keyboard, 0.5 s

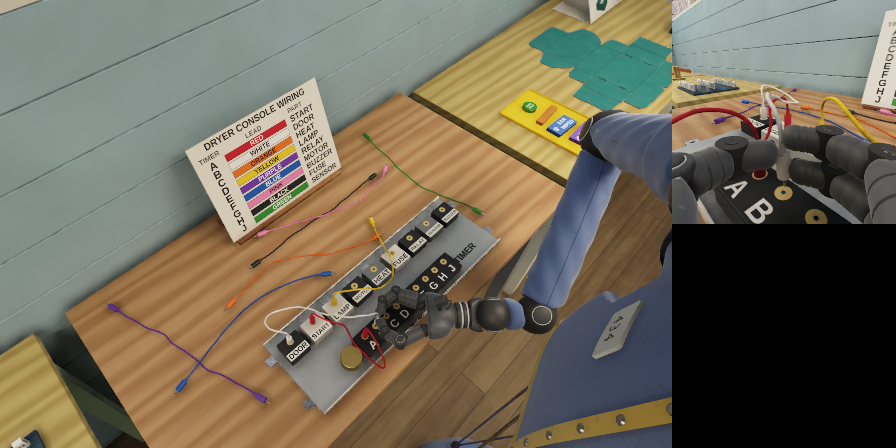R 78 951 443, -100 7 2, 2 7 100, 4, tips 0 -16 159, 15 7 160, -15 15 161. Base. Camera 1031, -1 80 60, 100 2 0

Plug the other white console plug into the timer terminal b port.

> a1 f7 x4
